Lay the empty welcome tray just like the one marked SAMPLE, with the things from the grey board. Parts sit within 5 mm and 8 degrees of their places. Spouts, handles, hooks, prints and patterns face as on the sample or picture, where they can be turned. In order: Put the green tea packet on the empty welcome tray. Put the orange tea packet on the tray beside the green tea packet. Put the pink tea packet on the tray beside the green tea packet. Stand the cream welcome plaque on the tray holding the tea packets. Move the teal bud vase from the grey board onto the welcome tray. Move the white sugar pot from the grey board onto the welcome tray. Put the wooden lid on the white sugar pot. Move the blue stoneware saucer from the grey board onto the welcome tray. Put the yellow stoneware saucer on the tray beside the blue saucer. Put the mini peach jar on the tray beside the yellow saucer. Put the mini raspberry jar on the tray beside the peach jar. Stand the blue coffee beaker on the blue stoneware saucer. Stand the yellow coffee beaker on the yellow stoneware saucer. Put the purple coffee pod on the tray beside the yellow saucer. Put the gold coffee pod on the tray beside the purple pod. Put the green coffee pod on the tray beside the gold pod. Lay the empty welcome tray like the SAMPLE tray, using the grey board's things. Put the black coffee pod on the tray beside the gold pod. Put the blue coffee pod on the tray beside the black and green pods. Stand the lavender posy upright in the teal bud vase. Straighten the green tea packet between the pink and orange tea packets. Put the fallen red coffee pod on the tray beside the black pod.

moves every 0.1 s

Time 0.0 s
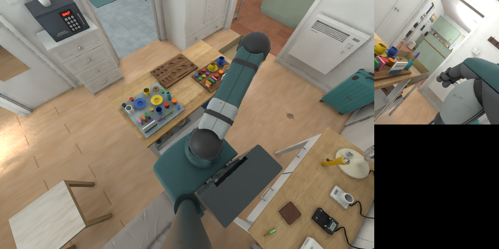C565 R557694372521588543546452575096t515488623i521606624m504606625e551578353 E462565

hold
E507499
E527498
E556495
E589492
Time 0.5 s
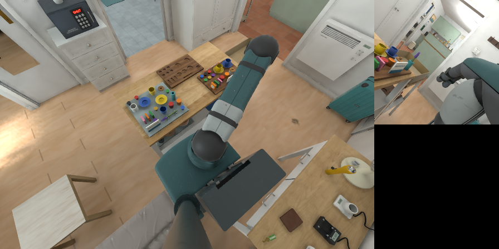C565 R568694366525588541552452571096t515488623i521606624m504606625e561578348 E467565

E619489
E643487
E659485
E666484
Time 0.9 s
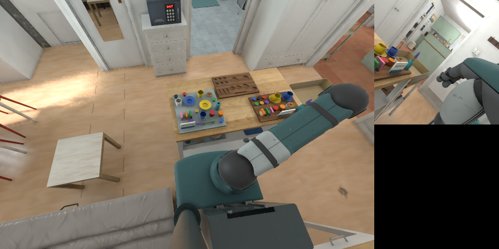C562 R625695311542588523581452534096t515488623i521606624m504606625e609579298 E498562

E663484
E652486
E631488
E604491
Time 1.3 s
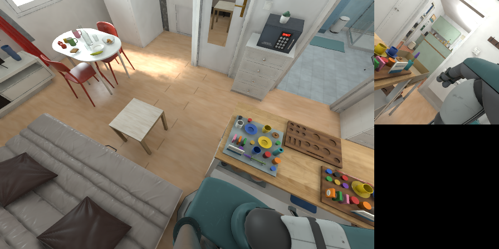C558 R646696216547588493585452479096t515488623i521606624m504606625e626580216 E535559

E569494
hold
hold
hold
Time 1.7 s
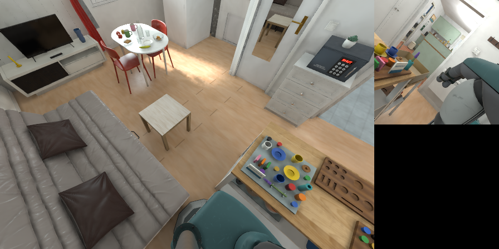C557 R638696181544588482578452459096t515488623i521606624m504606625e618581186 E548557

hold
hold
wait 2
R504503493501501501500t500511501i500489501m500488500
R509506485501503503500
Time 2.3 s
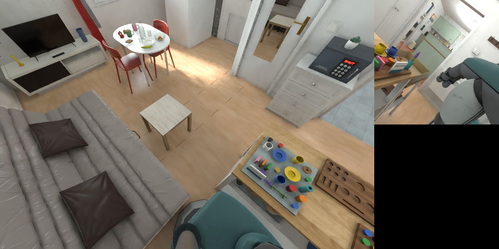C557 R638697180544588482578453458096t515490624i521603625m504604625e618581185 E549557

R515508472502505506500t500513501i500487501m500488500
R519509460503507508500t500512500i500489500m500488500
R520507451504508509500t500502500i500499500m500499500
R519503446505509510500t500511500i500494500m500496500
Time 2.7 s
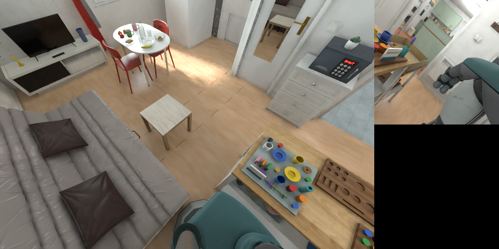C557 R645701165533593482578462450069t515505625i521588626m504589625e612575180 E549557

R517497444505509510500t500504500i500497500m500495500
R513492443505508509500i500497500m500495500
R508487443505508509500t500501500i500497500m500495500
R504483444506508509500t501514499i500491499m500496499
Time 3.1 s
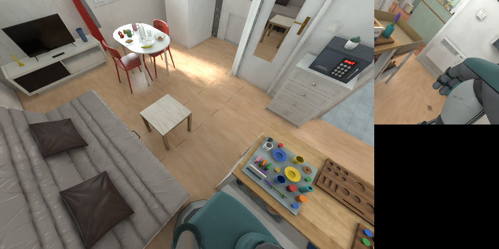C557 R650699143519597486575477438061t515509625i521586626m504585625e603567175 E549557

R500478445507508509500t500501500i500498500m500498500
R496474447506508508500t500509499i500495499m500496499
R493471451506508507500t499494500i500503500m500501500
R491471457506507506500
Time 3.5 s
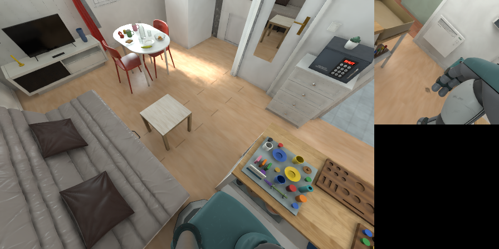C557 R649689122507600494569491429049t515516624i521580625m504581625e594561172 E549557

R491476468504505505500
R492484479503503504500t500497500
R495492490
R497497496
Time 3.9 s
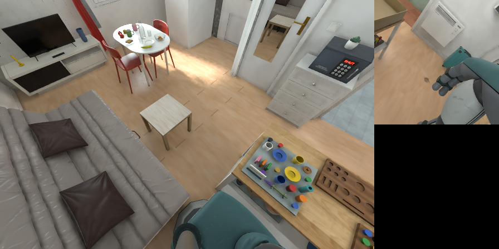C557 R646681113501600499566498425058t515511624i521583625m504584625e590558171 E549557

hold
hold
B501500500
B509500500
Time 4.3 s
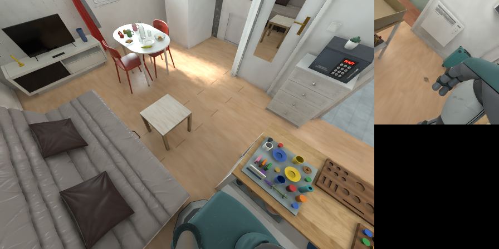C557 R646681112501600499566498425058t515511624i521583625m504584625e589558171 E549557

B523500500
B533500500
B531500500
B517500500
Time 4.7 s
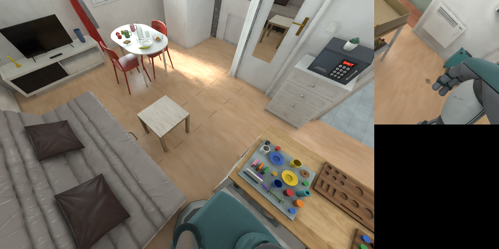C557 R646681112501600499566498425058t515511624i521583625m504584625e590558172 E549557

B505500503
B498500508
B498500516
B498500523
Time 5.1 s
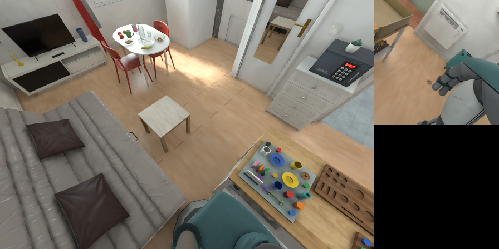C557 R646681113501600499566498425058t515511624i521583625m504584625e590558172 E549557

R502500502 B499500530
B498500536
B497500543
B497500548
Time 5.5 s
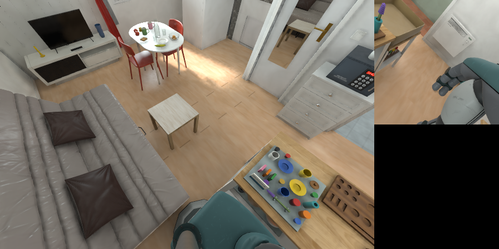C557 R646681113501600499566498425058t515511624i521583625m504584625e590558171 E549557

B497500554
B496500560
R501500501 B496500566
B496500570
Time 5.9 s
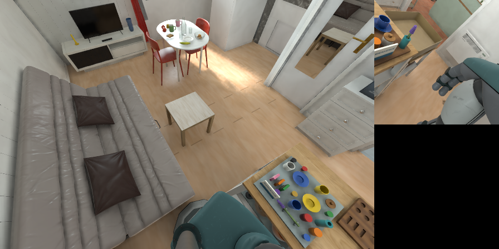C557 R646681113501600499566498425058t515511624i521583625m504584625e590558171 E549557

B495500574
B495500577
B495500581
B495500584
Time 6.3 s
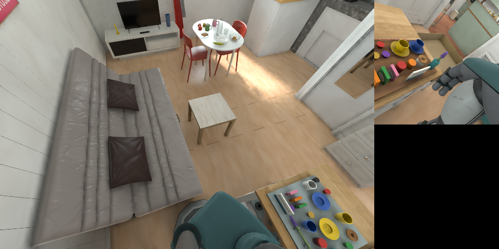C557 R647681113501600499566498425058t515511624i521583625m504584625e590558171 E549557

B494500587
B494500589
B494500590
B494500591
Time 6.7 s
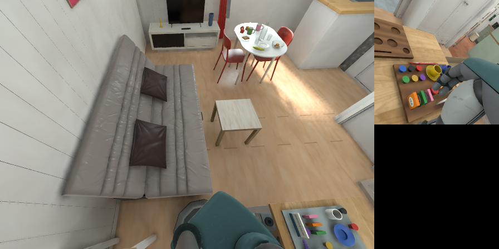C557 R646681113501600499566498425058t515511624i521583625m504584625e590558171 E549557

B494500592
B495499592
B495499591
B494499589
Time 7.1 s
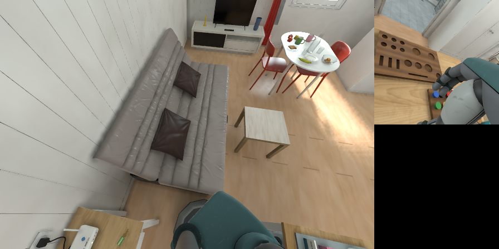C557 R646681113501600499566498425058t515511624i521583625m504584625e590558171 E549557

B494499587
B495500584
B495500581
B495500578
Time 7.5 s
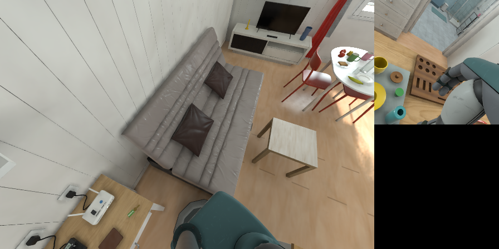C557 R646681113501600499566498425058t515511624i521583625m504584625e590558171 E549557

B495500574
B496500570
B496500565
B496500560
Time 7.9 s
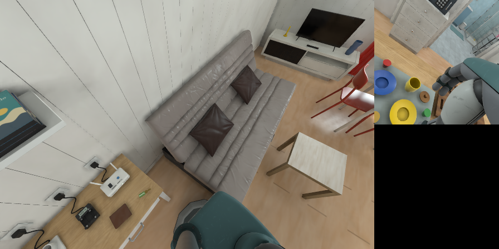C557 R646681113501600499566498425058t515511624i521583625m504584625e590558171 E549557

R500500500 B496500554
B497500548
B497500541
B498500535
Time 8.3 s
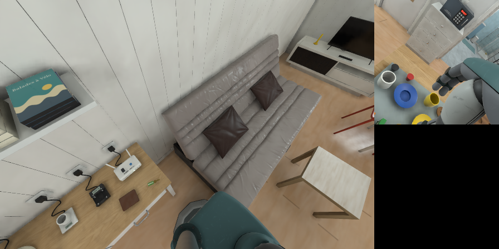C557 R646681113501600499566498425058t515511624i521583625m504584625e590558171 E549557

R500500500 B498500529
B499500522
B499500515
R499500499 B499500508
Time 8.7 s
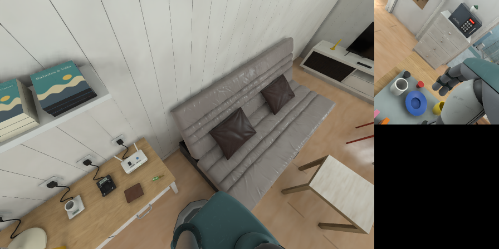C557 R646681113501600499566498425058t515511624i521583625m504584625e590558171 E549557

hold
hold
hold
hold
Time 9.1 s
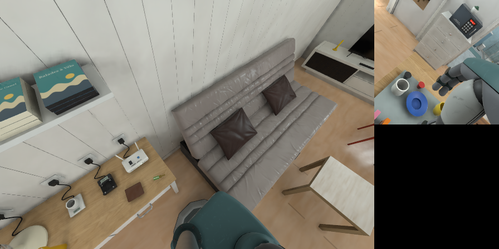C557 R646681112501600499566498425058t515511624i521583625m504584625e589558171 E549557

hold
R500503500e500503500
R500509500e500509500
R500515500e500516500
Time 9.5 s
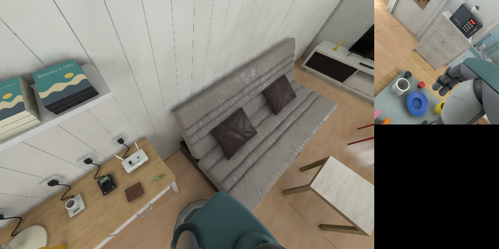C557 R646682112501600499566498425058t515511624i521583625m504584625e590558171 E549557

R500521500e500521500
R500525500e501524499
R500527500e502525498
R500525500e501523499
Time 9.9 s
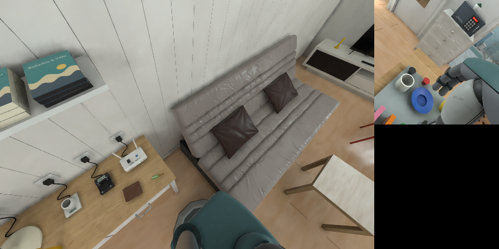C557 R646683112501600499566498425058t515511624i521583625m504584625e590559170 E549557

R500522500e500522500
R500521501e500522501
R500521500e500522500
R500521500e500521500
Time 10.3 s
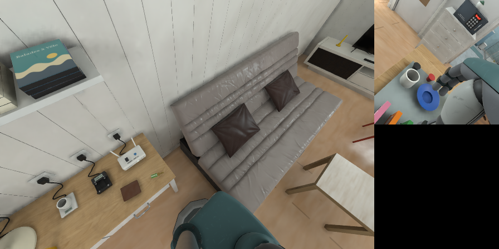C557 R646683112501600499566498425058t515511624i521583625m504584625e590559170 E549557

R500521500e500521500
R500521500e500521500
R500521500e500521500
R500520500e500521500
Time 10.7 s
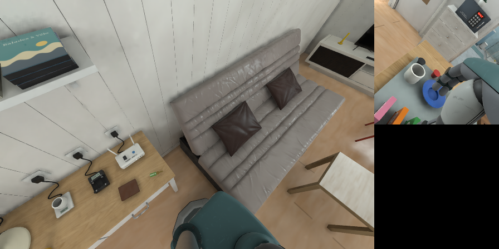C557 R646683112501600499566498425058t515511624i521583625m504584625e590559170 E549557

R500521500e500521500
R500520500e500521501
R499521500e499522500
R499519500e499521501
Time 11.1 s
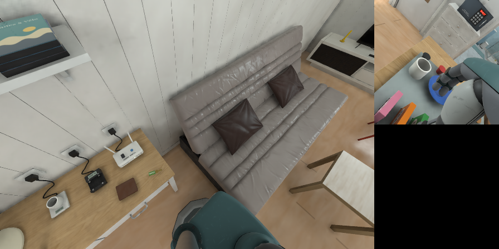C557 R646683112501600499566498425058t515511624i521583625m504584625e590560170 E549557

R500516500e498518502
R500509500e498511502
hold
hold
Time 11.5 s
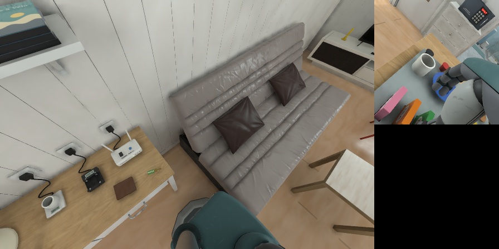C557 R646681112501600499566498425058t515511624i521583625m504584625e589558171 E549557

R500501500
hold
hold
E497500
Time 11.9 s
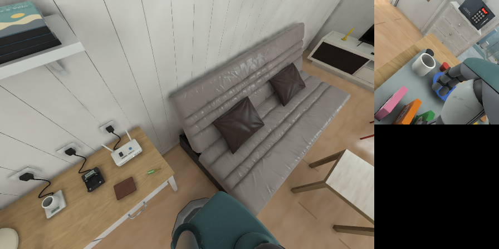C557 R646681112501600499566498425058t515511624i521583625m504584625e589558171 E549557

E485499
E464499
E438499
E412499
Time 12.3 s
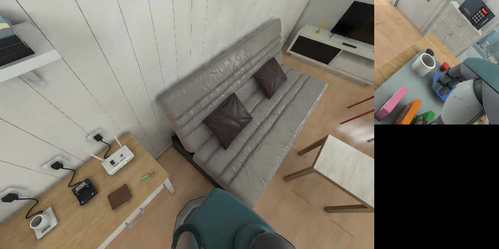C557 R663681137501600499577498436058t515511624i521583625m504584625e598558186 E540557

E388499
E366499
E347498
E331498
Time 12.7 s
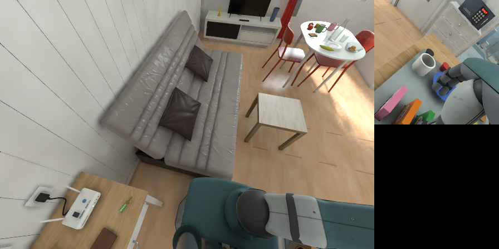C557 R688681237502600500599498485058t515511624i521583625m504584625e607558246 E508557

E319498
E312498
E310498
E312498
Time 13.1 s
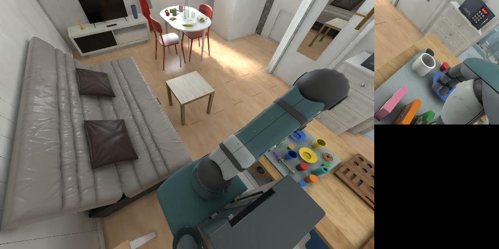C556 R630682370501600501581498559058t515511624i521583625m504584625e566558319 E464556

E319498
E329498
E344498
E363498
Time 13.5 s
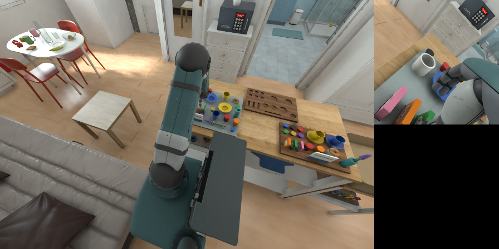C556 R523682422501600502531498595058t515511624i521583625m504584625e501558343 E428556

E385499
E410499
E436499
hold
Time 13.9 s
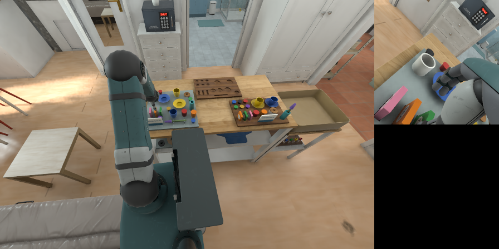C555 R437682414500600502486498599058t515511624i521583625m504584625e452558334 E402556

hold
hold
hold
hold
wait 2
